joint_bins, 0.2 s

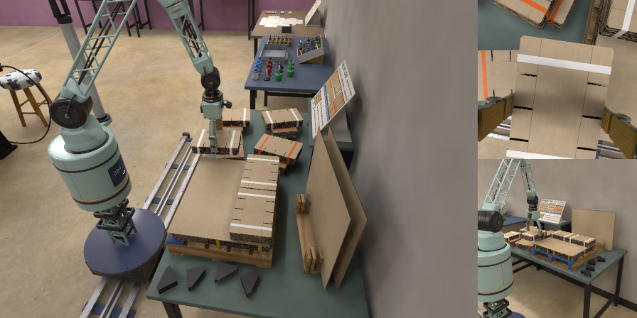R joints -19 35 126 3 18 12, 603 205 207, 1 2 -100, 6 -100 -2, 150. Torso joints 160. Base. Camera 941 -961 1055, -15 76 -63, 98 17 -3

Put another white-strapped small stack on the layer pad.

142 124 130 126 129 120 205 128 128 128 128
